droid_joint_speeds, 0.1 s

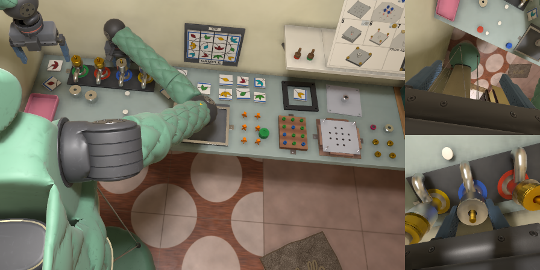R joints 38 31 -50 90 47 -95 51, 788 -196 891, 0 0 -100, 17 98 0, 50. L joints 164 -2 -140 135 -17 33 -126, 443 -37 1347, 0 0 -100, 0 -100 0, 110. Torso joints 896. Camera -303 -366 2200, 47 -10 -88, -11 -99 6

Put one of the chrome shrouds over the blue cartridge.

[0.00, 0.00, 0.00, 0.00, 0.00, 0.00, 0.00, 0.43, 0.00, 0.00, 0.00, 0.00, 0.00, 0.00, 0.00, 0.00, 0.000]
